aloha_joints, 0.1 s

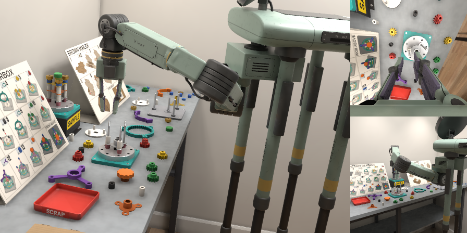R joints -71 109 68 112 63 102 51, 622 68 168, 0 0 -100, -99 16 0, 25. Torso joints 575. Base. Camera 694 1427 600, -19 -93 -31, -98 17 10
[-1.240, 1.908, 1.182, 1.962, 1.099, 1.779, 0.894, 0.21, 0.575, 0.000, 0.000, 0.000]

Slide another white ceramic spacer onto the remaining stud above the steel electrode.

[-1.107, 1.909, 1.269, 1.909, 1.148, 1.726, 0.846, 0.21, 0.575, 0.000, 0.000, 0.000]
